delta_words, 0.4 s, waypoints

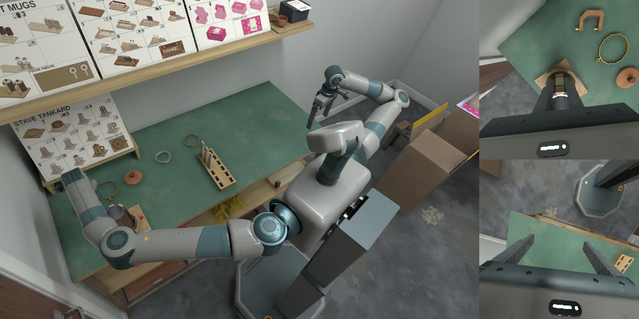R 444 930 1013, 0 100 0, -72 0 -69, 128. L -526 1082 542, 1 100 0, -13 0 99, 29. Base. Camera 1226, 4 78 62, 100 -6 0

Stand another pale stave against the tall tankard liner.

R right 0 L right 14 up 43 away 14 tipleft 1 B500500500
